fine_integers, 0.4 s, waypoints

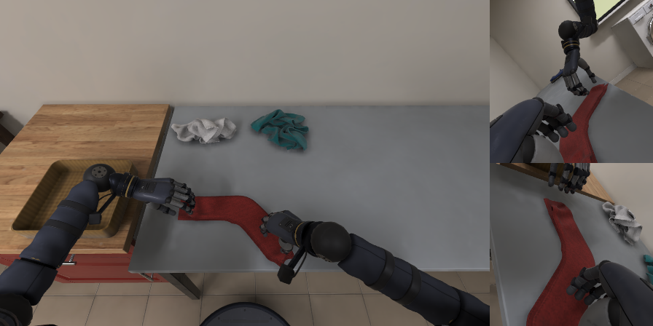R 343 -83 847, 0 0 -100, 75 66 0, 49, tips 15 16 124, 21 79 125, 4 80 125, -13 80 122, -28 81 109. L 419 185 877, -4 -47 -88, 8 88 -47, 49, tips 15 -15 124, 21 -79 125, 4 -79 125, -12 -79 122, -28 -82 109. Base. Head 0 52. Camera 125 0 1477, 62 0 -79, 0 -100 0
34255,-8343,84746,-12946,-28611,19,4851,1532,1597,12416,2071,7895,12529,395,8000,12511,-1278,7982,12159,-2786,8148,10914,41868,18549,87720,-1290,-30252,7555,4950,1522,-1484,12388,2133,-7938,12529,390,-7931,12508,-1228,-7938,12180,-2792,-8155,10928,0,0,0,15,9074

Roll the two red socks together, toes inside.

34323,-8287,81877,-13053,-28675,-475,4736,1530,1557,12404,2092,7791,12533,396,7806,12511,-1279,7876,12158,-2783,8108,10917,41867,18545,87720,-1271,-30268,7536,4993,1534,-1452,12391,2129,-7956,12530,394,-7948,12512,-1225,-7956,12182,-2786,-8173,10926,0,0,3,7,9070
